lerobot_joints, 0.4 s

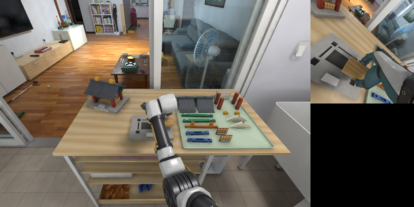R joints 40 -5 76 -15 -80 15, 635 -228 80, -1 -3 -100, 96 -27 0, 50, tips 15 13 124, 23 78 125, 6 78 125, -10 43 56, -22 42 51. Torso joints 354. Base. Camera 93 -27 630, 77 -22 -60, -27 -96 1
{"j1.pos": 40.4, "j2.pos": -4.7, "j3.pos": 76.4, "j4.pos": -15.5, "j5.pos": -79.8, "j6.pos": 14.6, "grip.pos": 53, "thumb_x.pos": 15.1, "thumb_y.pos": 13.0, "thumb_z.pos": 124.4, "index_x.pos": 23.5, "index_y.pos": 78.5, "index_z.pos": 125.1, "middle_x.pos": 6.4, "middle_y.pos": 78.4, "middle_z.pos": 124.9, "ring_x.pos": -9.9, "ring_y.pos": 43.0, "ring_z.pos": 55.7, "little_x.pos": -22.0, "little_y.pos": 42.2, "little_z.pos": 50.6, "t1.pos": 354.0, "forward.pos": 0.0, "left.pos": 0.0, "turn_left.pos": 0.0}

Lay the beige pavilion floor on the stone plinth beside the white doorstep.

{"j1.pos": 45.4, "j2.pos": -10.3, "j3.pos": 61.5, "j4.pos": -22.1, "j5.pos": -71.0, "j6.pos": 20.2, "grip.pos": 37, "thumb_x.pos": 15.9, "thumb_y.pos": 27.5, "thumb_z.pos": 122.6, "index_x.pos": 22.8, "index_y.pos": 70.7, "index_z.pos": 124.2, "middle_x.pos": 6.2, "middle_y.pos": 70.6, "middle_z.pos": 123.2, "ring_x.pos": -10.1, "ring_y.pos": 43.2, "ring_z.pos": 55.7, "little_x.pos": -21.6, "little_y.pos": 42.2, "little_z.pos": 50.5, "t1.pos": 354.0, "forward.pos": 0.1, "left.pos": -0.1, "turn_left.pos": 0.0}
